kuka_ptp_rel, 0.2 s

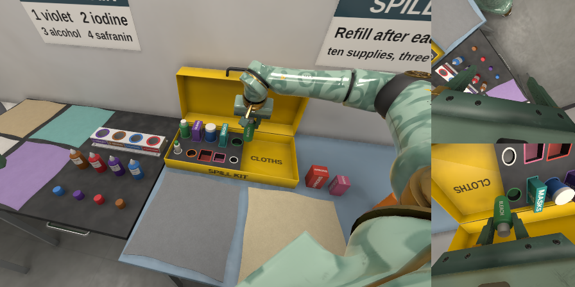R joints 78 66 -82 102 -146 99 -128, 494 -412 139, 21 -21 -95, 68 73 -1, 36. L joints 108 43 -87 95 145 -126 98, 485 225 319, 0 0 -100, 0 100 0, 110. Torso joints 380. Base. Head -31 46. Camera 121 -42 568, 59 -36 -72, -52 -85 0

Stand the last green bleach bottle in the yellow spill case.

R: PTP_REL {A1 -0.11, A2 -4.30, A3 -0.19, A4 -4.53, A5 -0.27, A6 -0.48, A7 0.01}
R: GRIP(30.2)
